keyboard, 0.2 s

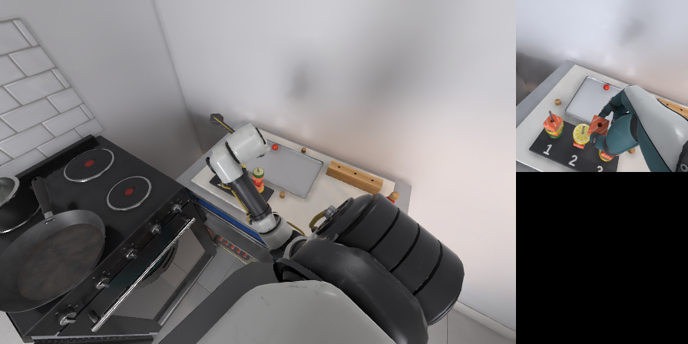R -45 469 461, -33 92 21, 53 0 85, 15, tips 15 25 125, 15 66 126, 7 45 66, -10 42 59, -22 40 54. Base. Head -43 50. Camera 689, 0 77 64, 100 0 0

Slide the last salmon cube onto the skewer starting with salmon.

> a7 w5 x15
